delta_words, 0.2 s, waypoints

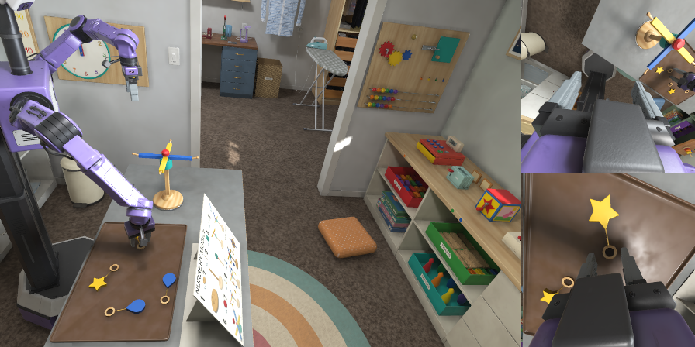R -352 943 859, -15 97 21, 82 0 58, 46. L -486 539 1307, 0 100 0, 47 0 -88, 94. Base. Camera 992, 7 56 83, 99 -12 0

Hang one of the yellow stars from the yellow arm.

R left 1 down 20 near 1 tipaway 0 L near 2 B500500500
